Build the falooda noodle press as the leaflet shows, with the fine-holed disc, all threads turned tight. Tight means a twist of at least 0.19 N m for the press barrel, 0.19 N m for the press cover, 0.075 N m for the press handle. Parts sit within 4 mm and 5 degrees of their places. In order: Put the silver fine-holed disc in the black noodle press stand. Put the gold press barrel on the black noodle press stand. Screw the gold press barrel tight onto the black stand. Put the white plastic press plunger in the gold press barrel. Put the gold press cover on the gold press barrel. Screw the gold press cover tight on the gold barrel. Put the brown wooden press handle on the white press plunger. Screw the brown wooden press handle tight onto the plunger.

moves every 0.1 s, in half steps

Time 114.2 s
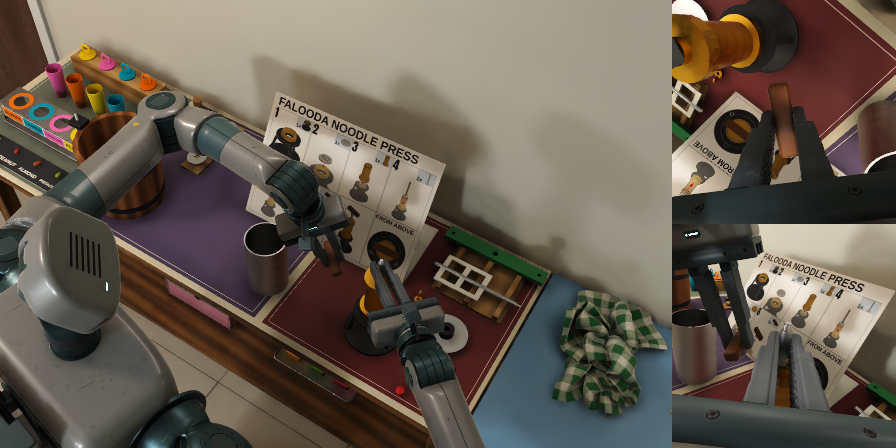C551 R523798471473517595596500527011e556785323 L503813486530595511408532475021e418764531

L542404504478420488500
L540408498472420502500
Re500500504 L540412490470422514500e564428462
L540414480472424524500e574398450
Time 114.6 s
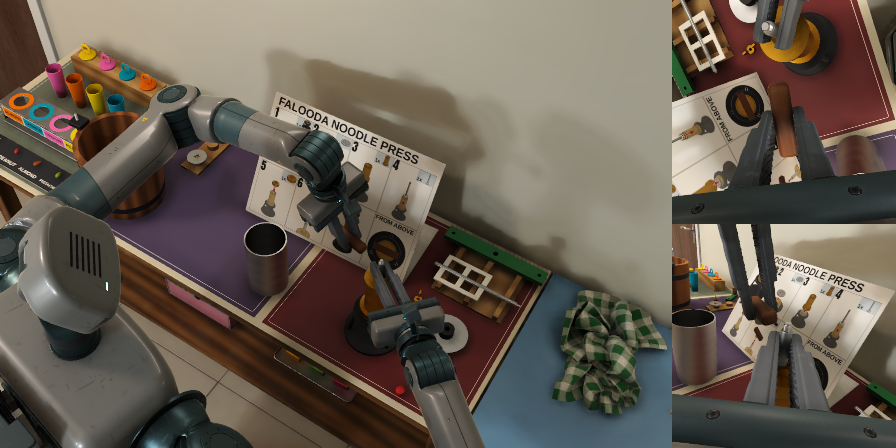C551 R523798471473517595596500527011e556785323 L511797485522597508431521430021e426756527

L542416468474426528500e578384438
L544426452480430528500e580388424
L546440442486436524500e578412418
L534464444492452516500
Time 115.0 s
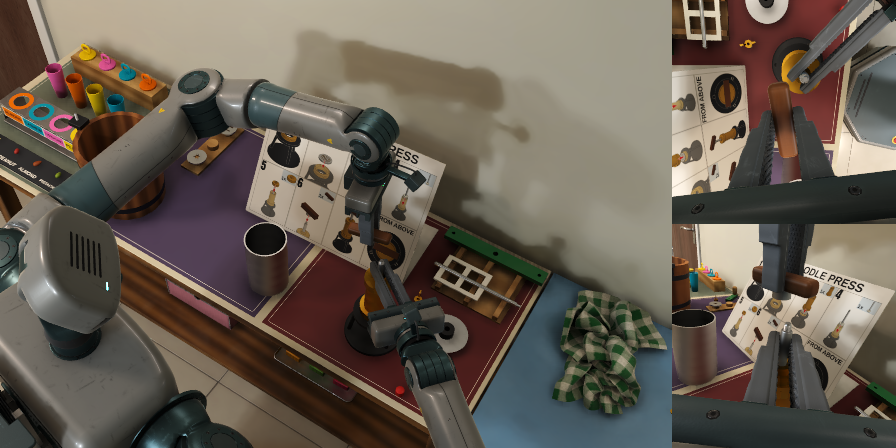C551 R523798471473517595596500527011e556785323 L519785477503600501465502406021e441736515

L520486456496470508500
L506498474498486502500
L500500490
hold
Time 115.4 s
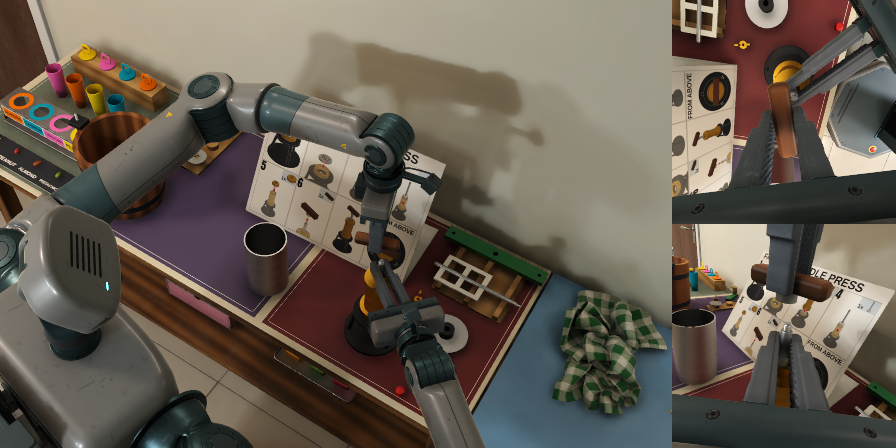C551 R523799471473517595596500527011e556785324 L521784472501600500474500403021e446734509

L496500500500500500500
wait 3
L504500488
L512504476
L512512474
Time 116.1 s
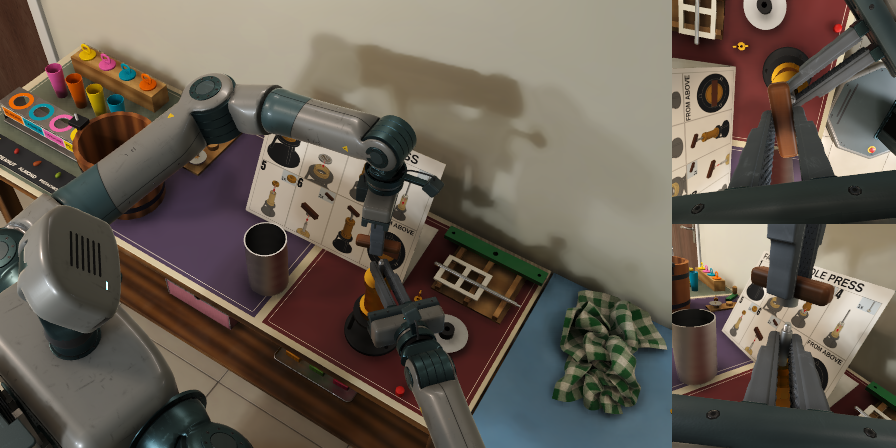C551 R523798471473517595596500527011e556785323 L522785471500600500474500403021e447734508

L508520480
L502520490
L498516496
L498508498
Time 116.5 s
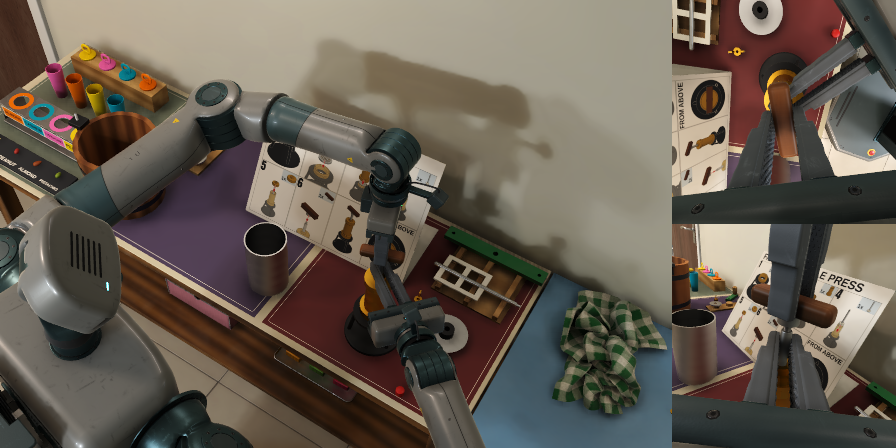C551 R523798471473517595596500527011e556785324 L524788468500600500474500403021e449736507

hold
hold
L498500500500538500500
L498500500500574500500
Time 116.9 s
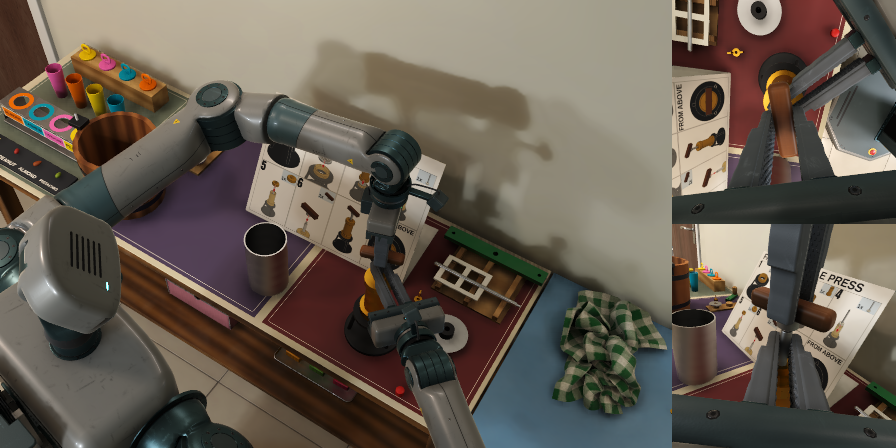C551 R523798471473517595596500527011e556785324 L524789468500600500469500405021e449736506

L498500500500600500500
L498500500500606500500
L498500500500608500500
L498500500500608500500e500498498
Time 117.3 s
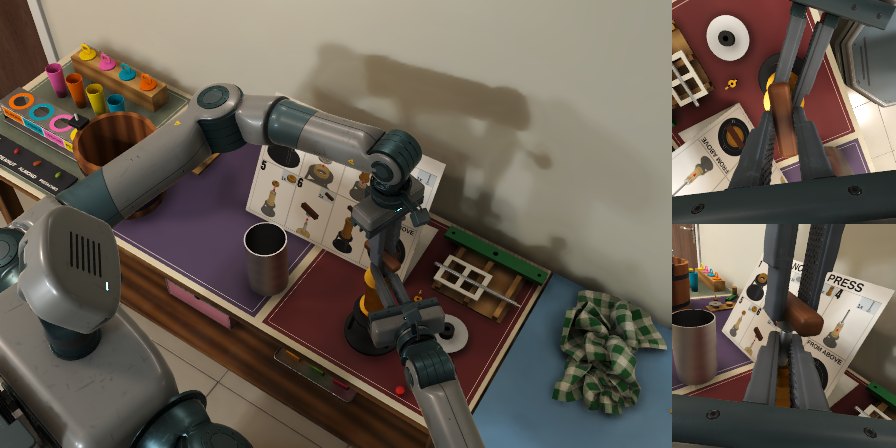C551 R523798471473517595596500527011e555785323 L524789468500600500418500442021e449738506

L498500500500608500500e500486496
L498500500500608498500
L498500500500608498500
L498500500500602500540
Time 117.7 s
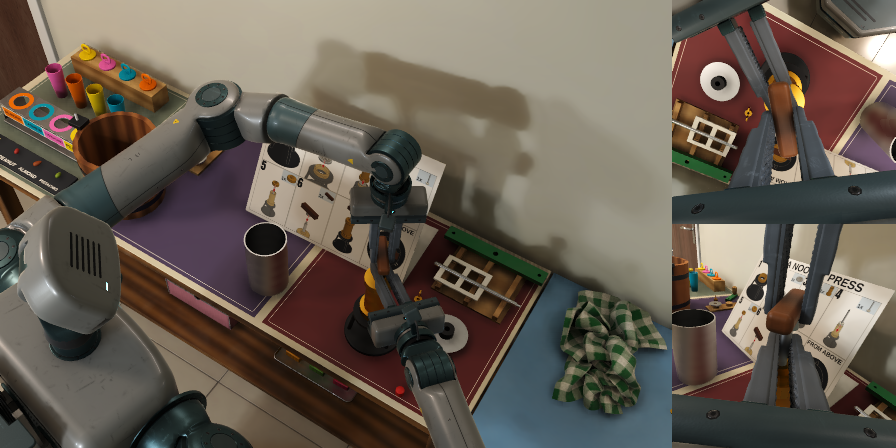C551 R523799471473517595596500527011e556785324 L524789468500600500400500505021e449736506

L498500500500570500540
L498500500500536500540
L496498500500510498532
hold
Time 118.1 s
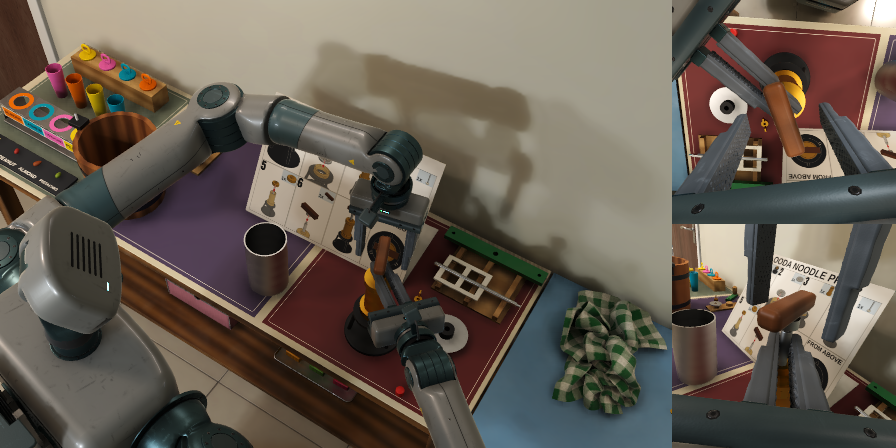C551 R523798471473517595596500527011e556785324 L524789468500600500407500536077e449737506

hold
L494498498500500500500
L476498492
L454500484
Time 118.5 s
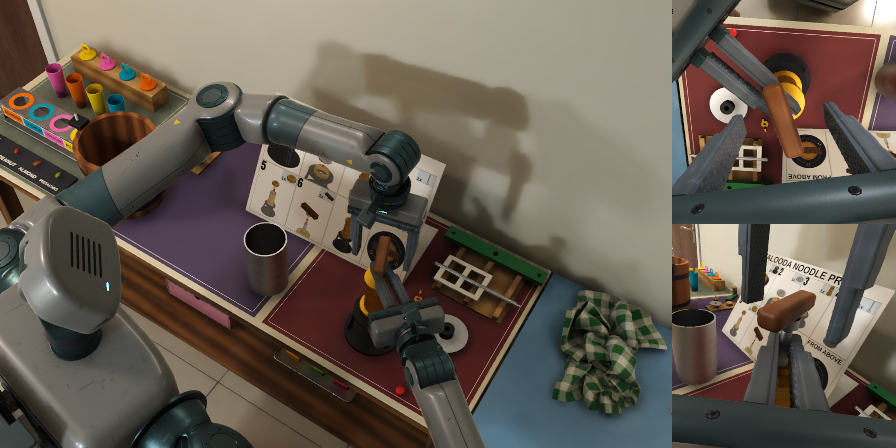C551 R523798471473517595596500527011e556785323 L523789467500600500407500536087e449737507

L434500478
L424500478
L422498498
L426498522
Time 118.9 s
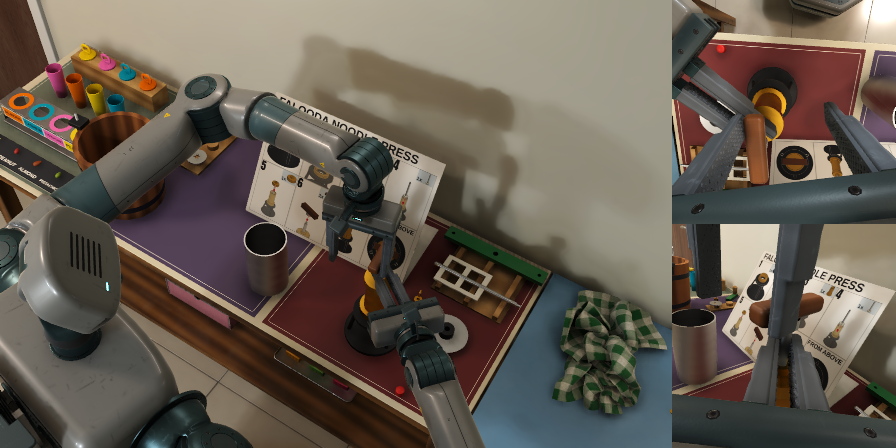C551 R523798471473517595596500527011e556785324 L511790464501600500407501536088e442737513

L444498552
L468498568
L502498574
L530498566
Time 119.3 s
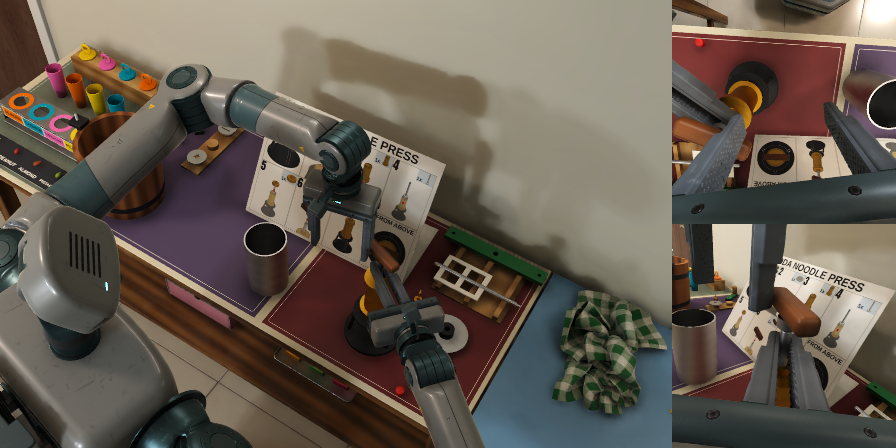C551 R523798471473518595596500527011e556785324 L505789475501600500407501536087e434738520

L556498544
L570498516
L570498482
L558498454
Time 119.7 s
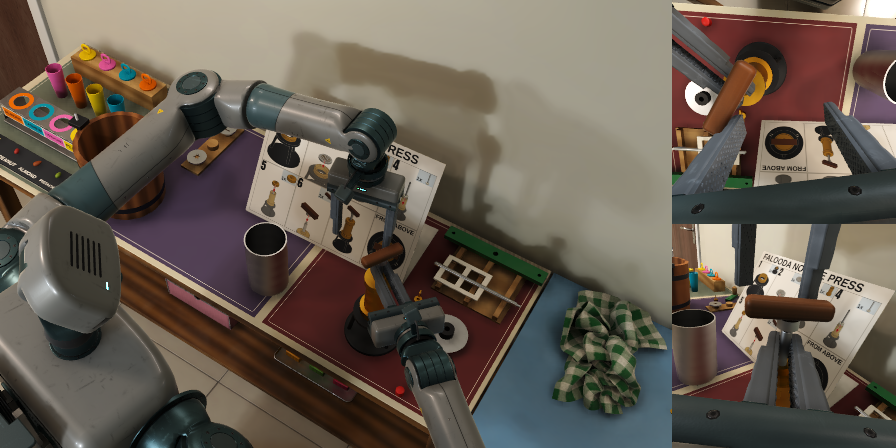C551 R523798471473517595596500527011e556785323 L516790479500600499407500536087e441738515

L530498434
L502498426
L468498432
L442498448
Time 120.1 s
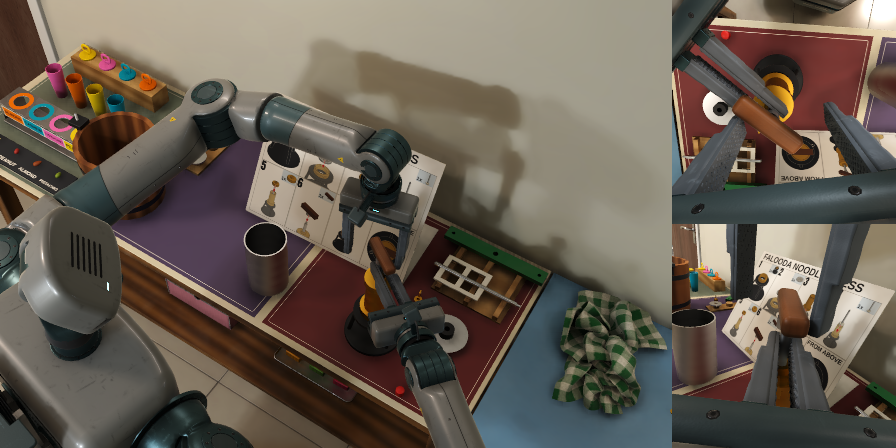C551 R523798471473517595596500527011e556785324 L519790467500600500407500536087e446738510

L426498478
L422498508
L434498540
L454498562
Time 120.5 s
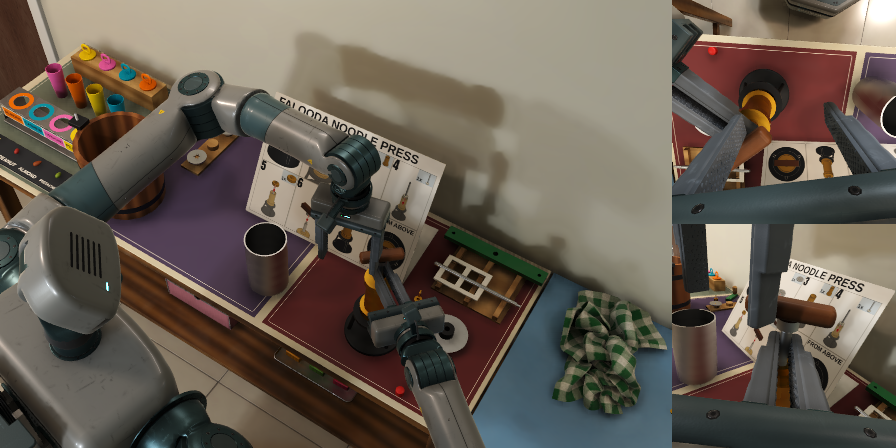C551 R523798471473517595596500527011e556785324 L506790467501600500407501536087e439738517

L486498574
L516498572
L546500554
L564500532
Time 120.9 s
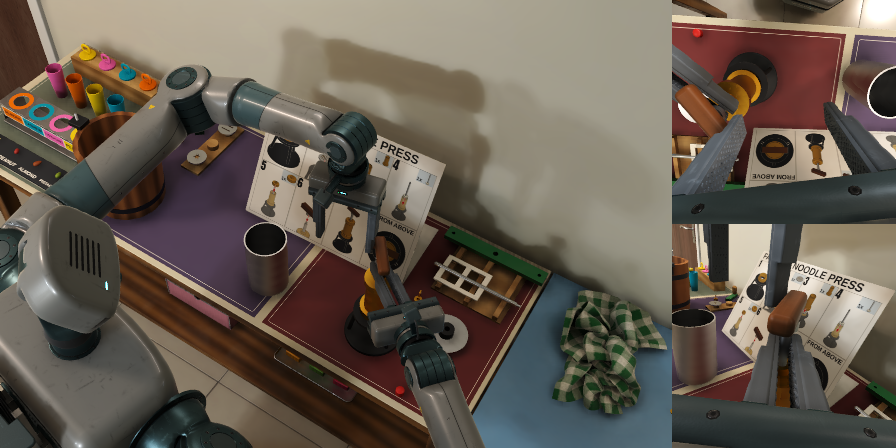C551 R523799471473517595596500527011e556785323 L508789479500600499407500536087e435739520

L572498498
L566498468
L544498440
L516498426
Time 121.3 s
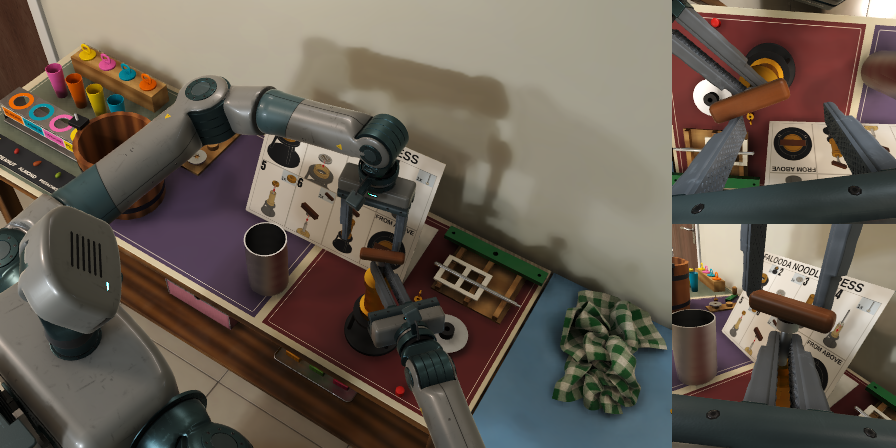C551 R523798471473517595596500527011e556785323 L520790476499600500407500536087e444739512

L482496428
L454496438
L432498464e474494524
L422498492e460498538
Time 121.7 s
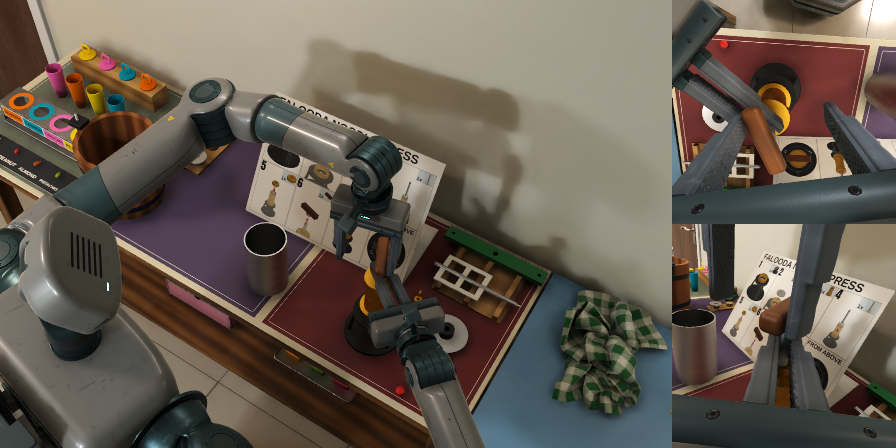C551 R523798471473517595596500527011e556785324 L514790464500600500407500536087e445738511

L428498526e450502546
L442498552e444492546
L472498570e452478534
L500498574e468480520
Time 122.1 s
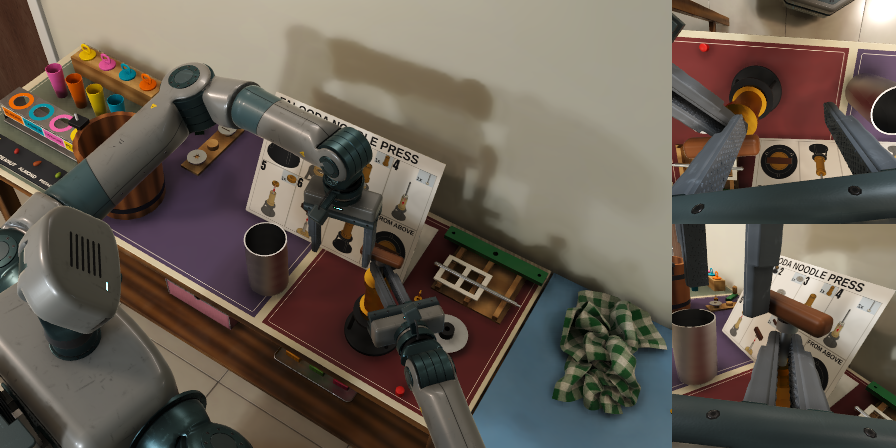C551 R523798471473518595596500527011e556785324 L504790471501600500407501536087e435736519

L534498566
L558498546
L570498514
L570498482
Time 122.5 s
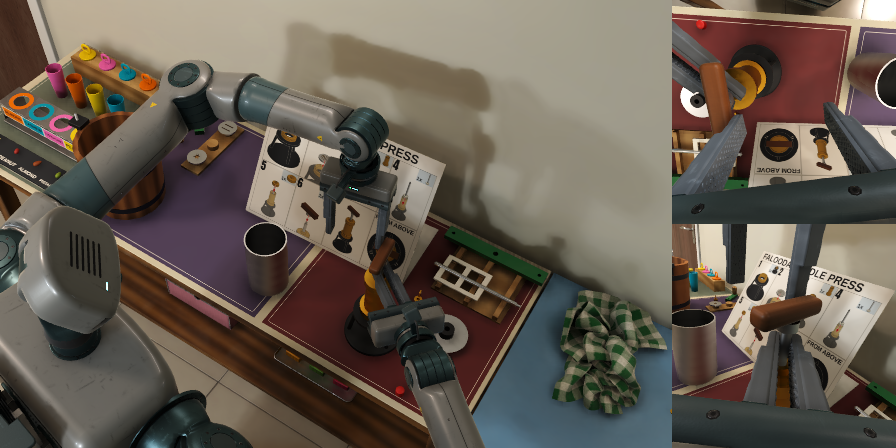C551 R523798471473517595596500527011e556785323 L513789480500600499407500536087e437735517

L554498452
L532498432
L498498426
L470498430
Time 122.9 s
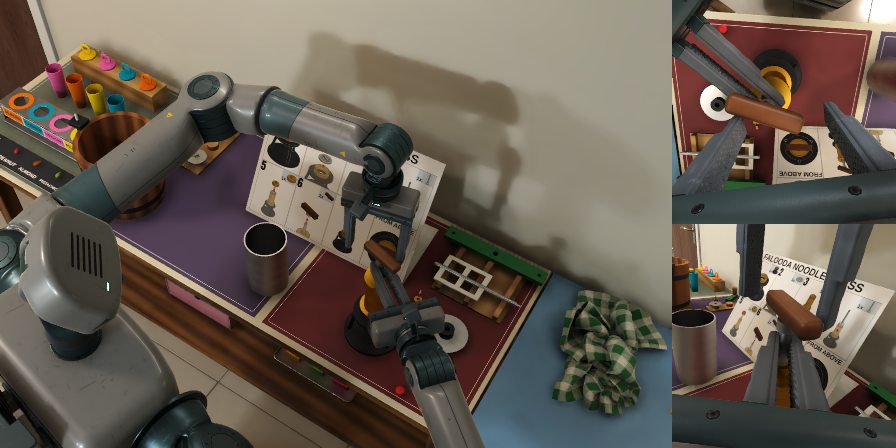C551 R523799471473517595596500527011e556785323 L520790470500600500407500536087e445734510

L456498450
L456498470
L468498488
hold
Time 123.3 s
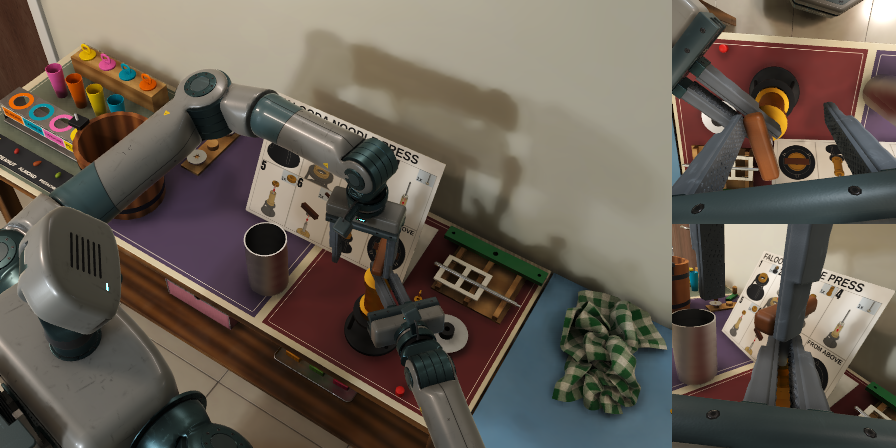C551 R523799471473517595596500527011e556785324 L514790463501600500407500536087e444734511

hold
hold
L482498502
L466498506
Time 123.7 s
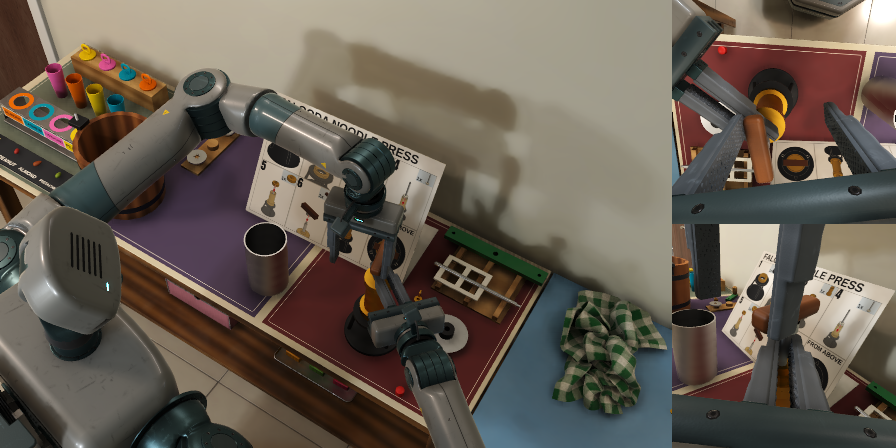C551 R523799471473517595596500527011e556785324 L513790463500600500407500536088e443734512

L448498526
L446498546
L462498568
L488498576
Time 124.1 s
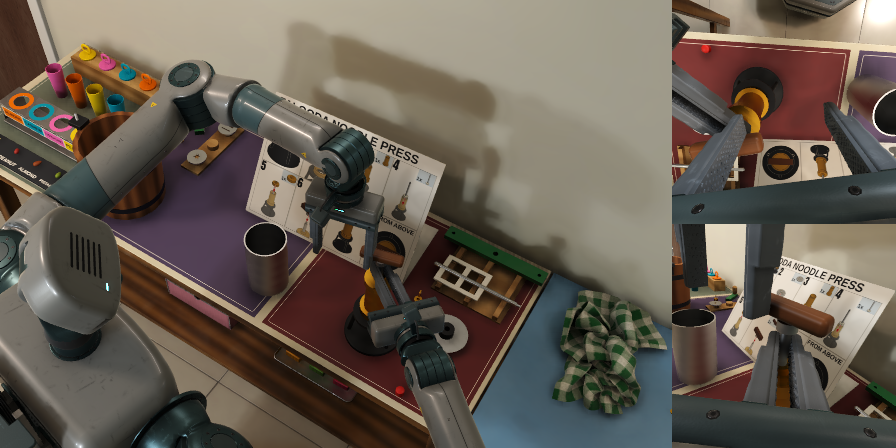C551 R523799471473517595596500527011e556785324 L505789469501600500407501536087e435734519

L524500570
L552500552
L570498522
L574498492
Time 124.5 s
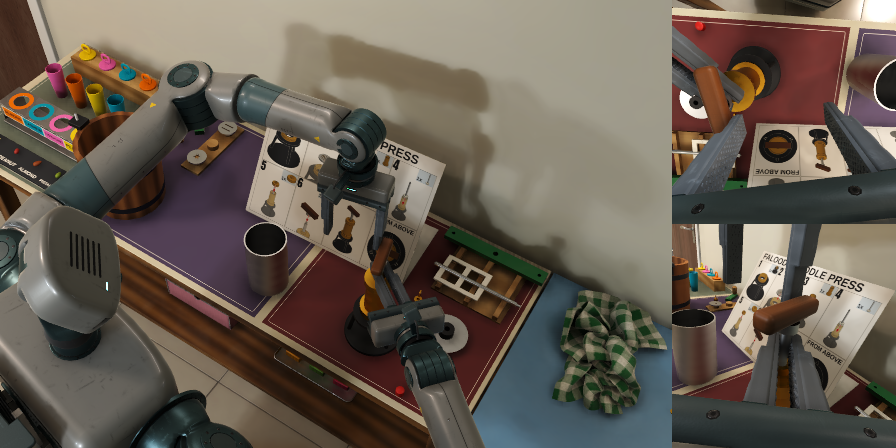C551 R523798471473517595596500527011e556785323 L512790480500600499407500536087e437736518

R494498500 L560498470
L540498460
L520496462
L508496466
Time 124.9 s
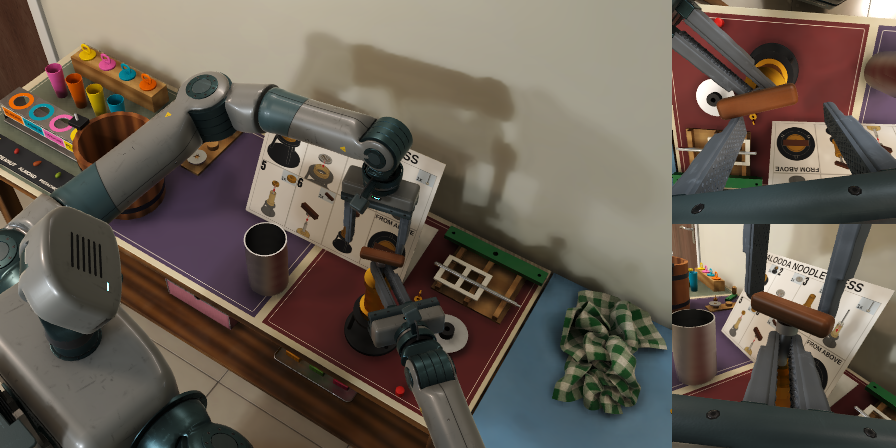C551 R523798471473517595596500527011e555786323 L520790476499600500407500536087e445735511

hold
L496498484
L496498490
hold
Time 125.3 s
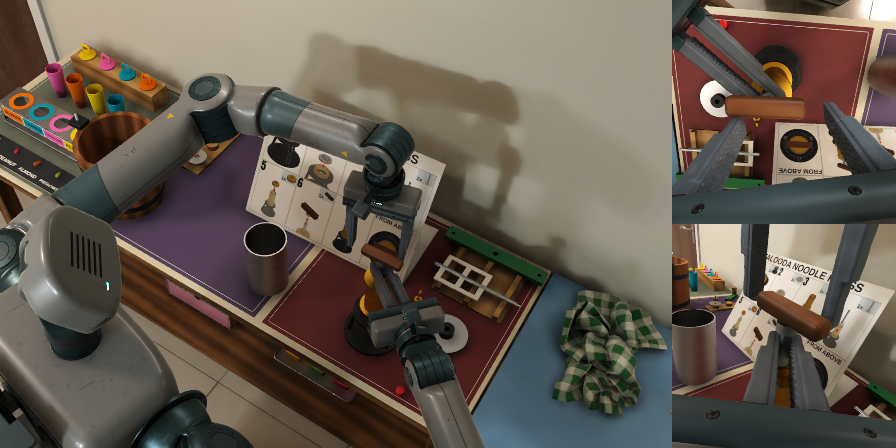C551 R523798471473517595596500527011e555786323 L521790473500600501406500535087e446735510

hold
L498486498
L502474504
L504454514
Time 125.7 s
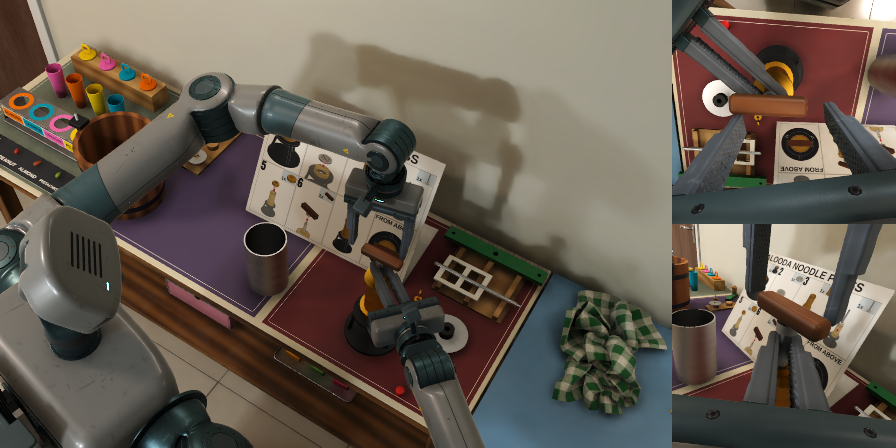C551 R523798471473517595596500527011e555786323 L522787473500600500407500536087e446734509

R494498500500500500539 L502444522500502496500
L480448524502500490500
R496496498 L452458518506500484500e442470544
R498494490 L422472512508500474500e406456566
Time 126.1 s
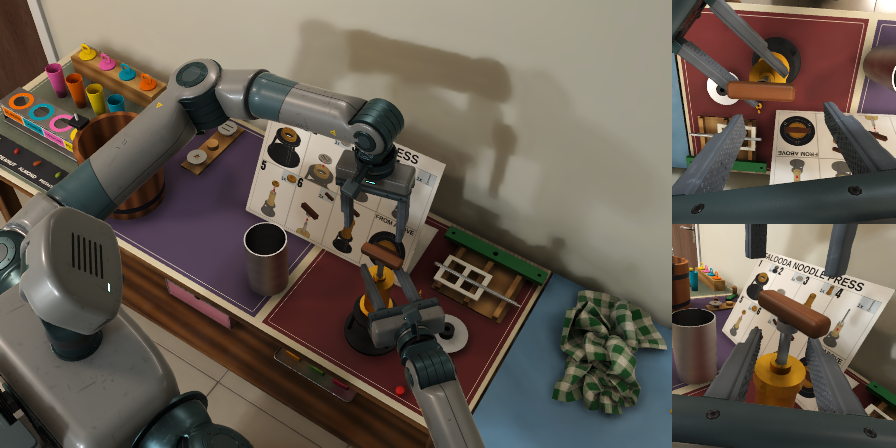C551 R523799471473517595596500527050e555786323 L518779477507600502407506536087e441729512

R500492478 L404482506510500468500e386458574
R504490464e504450468 L410488504508500470500e396472564
R506492456e502440464 L426492500506500478500
R510490454e498446460 L442494502504500484500
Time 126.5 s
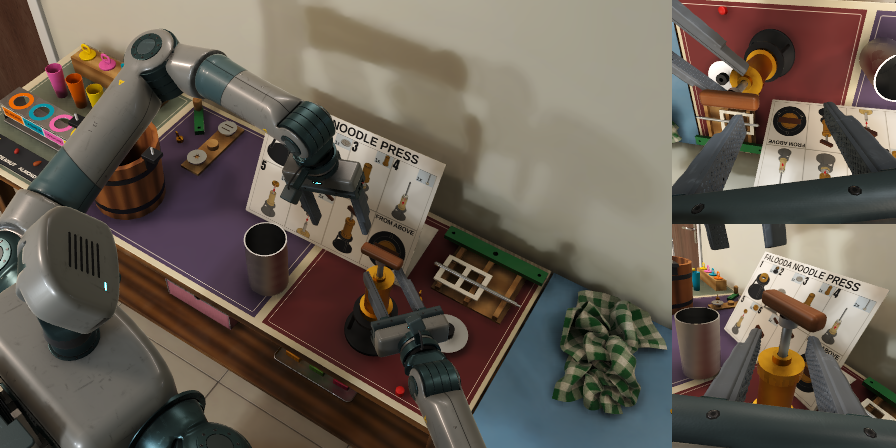C551 R524797464473517595596500527050e556778318 L503777478524597508409520537087e422723524

R510492454 L446494502504500488500
R512488446e478498444 L438494504504500490500
R514484430e466506428 L422490504504500494500
R514482424e462502424 L418490504
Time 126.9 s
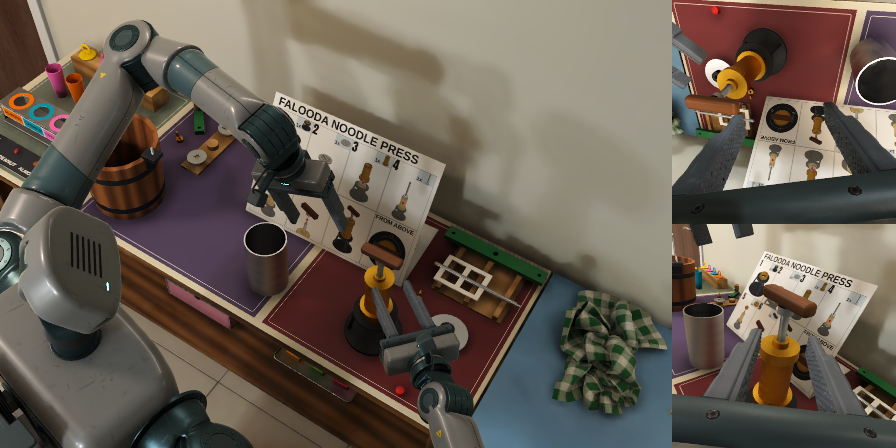C551 R528796454474518595596500527050e552775307 L492776478530595511411524537087e412722529

R510482436 L430492502502500500500
R506488458 L452496502
R504494480
hold
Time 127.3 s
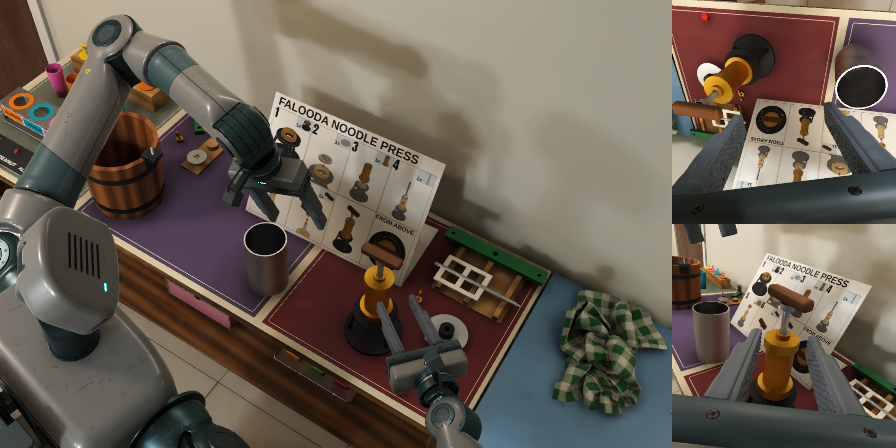C551 R529794446473518595596500527050e547774298 L485775479530595511411524538087e405721531

hold
L496498498
hold
hold
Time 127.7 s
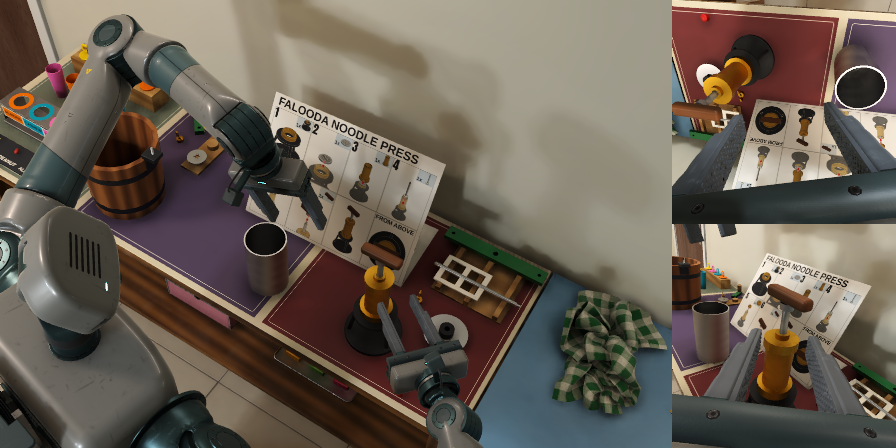C551 R529794446473517595596500527050e547774298 L485775478530595511410524538087e405721531

hold
hold
hold
hold
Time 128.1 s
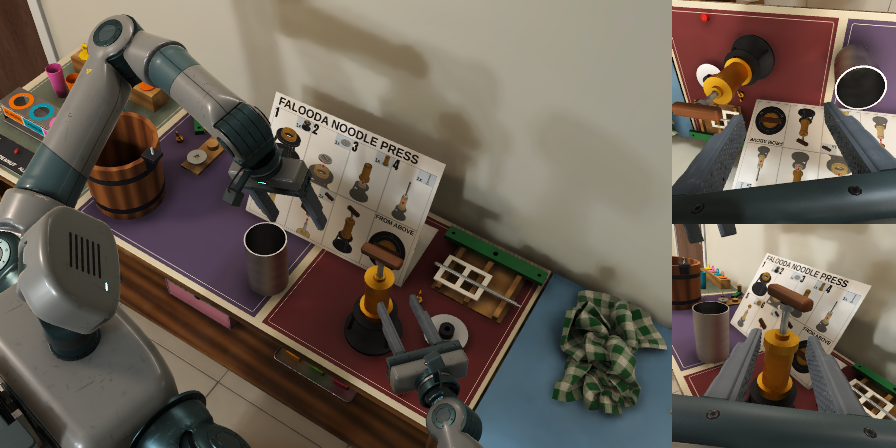C551 R529794446473517595596500527050e547774298 L485775478530595511410524538087e405721531

hold
hold
hold
hold
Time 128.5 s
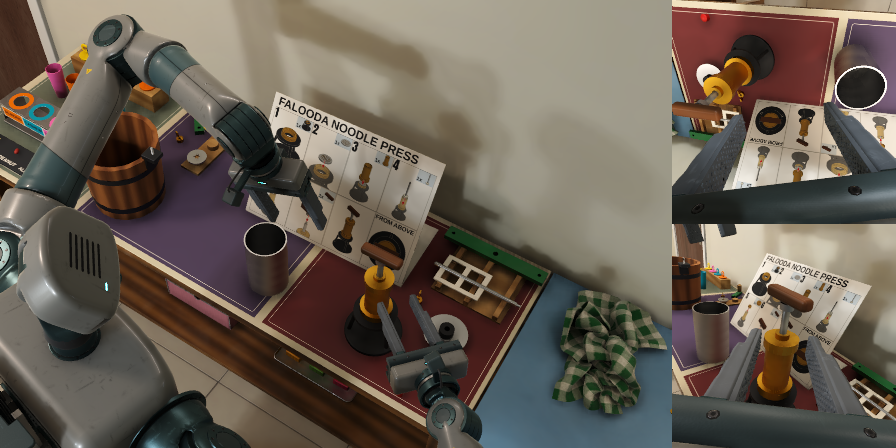C551 R529794446473517595596500527050e547774298 L485775478530595511410524538087e405721531

done
